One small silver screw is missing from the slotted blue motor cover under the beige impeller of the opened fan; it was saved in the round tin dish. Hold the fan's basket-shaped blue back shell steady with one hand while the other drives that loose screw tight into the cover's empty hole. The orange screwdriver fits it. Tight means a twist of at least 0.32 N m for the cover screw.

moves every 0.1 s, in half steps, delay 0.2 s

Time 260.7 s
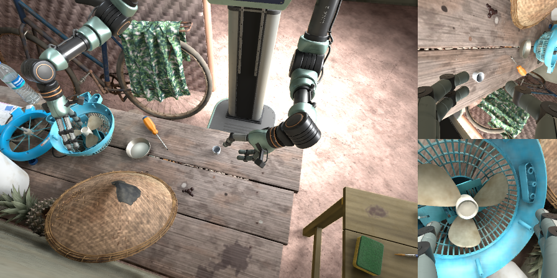C558 R376674366507594466529466410126t500424645i512574647m488574646e414621454 L516671343432571519432429520050t500534646i512467646m488467647e578645407

R510512512
R506510511
R503508508
R503504504
hold
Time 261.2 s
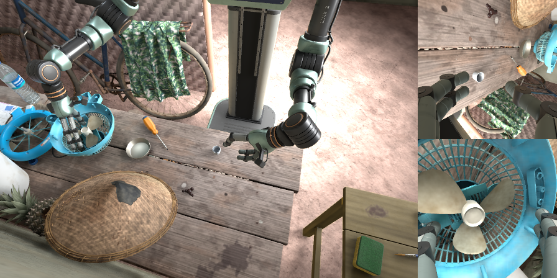C558 R377677369507594466529466410126t500424645i512574647m488574646e415622456 L516671343432571519432429520050t500534646i512467646m488467647e578645407

hold
R502498502
hold
hold
hold
R502500502
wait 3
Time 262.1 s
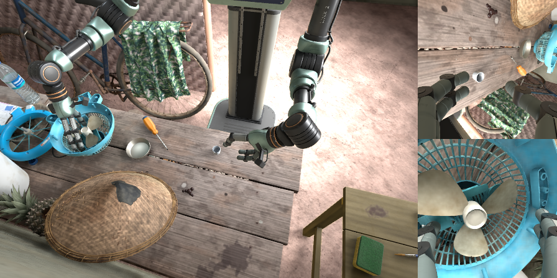C558 R377678369507594466528466410126t500424645i512574647m488574646e415622456 L516671343432571519432429520050t500534646i512467646m488467647e578645407

R502498500
hold
hold
hold
hold
hold
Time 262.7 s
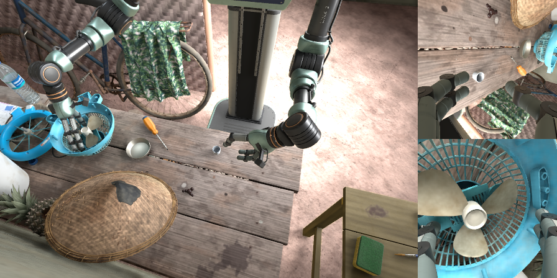C558 R377678368507594466529466410126t500424645i512574647m488574646e415622456 L516671343432571519432429520050t500534646i512467646m488467647e578645407

hold
hold
hold
hold
hold
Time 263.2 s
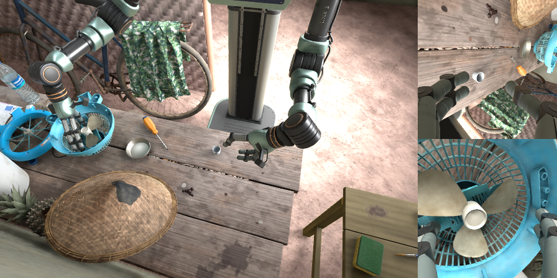C558 R377678368507594466529466410126t500424645i512574647m488574646e415622456 L516671343432571519432429520050t500534646i512467646m488467647e578645407

hold
hold
R502498500
hold
hold
